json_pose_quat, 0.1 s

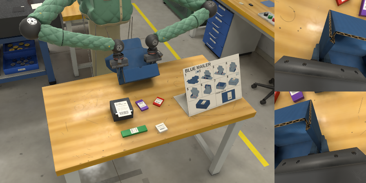R 635 -120 88, 30 -1 -95, -1 -100 1, 8. L 643 114 83, 30 -1 -95, -1 -100 1, 8. Base. Camera 1864 -551 1177, -67 30 -68, 38 92 4
{"right": {"position": [0.635, -0.120, 0.088], "rotation": [0.004, 0.988, -0.004, 0.152], "gripper": 0.008}, "left": {"position": [0.643, 0.114, 0.083], "rotation": [0.003, 0.988, -0.005, 0.151], "gripper": 0.008}, "base": [0.000, 0.000, 0.000]}

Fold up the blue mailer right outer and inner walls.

{"right": {"position": [0.614, -0.136, 0.086], "rotation": [-0.001, 0.998, -0.004, 0.068], "gripper": 0.000}, "left": {"position": [0.620, 0.098, 0.078], "rotation": [-0.001, 0.998, -0.005, 0.068], "gripper": 0.000}, "base": [0.000, 0.000, -0.001]}
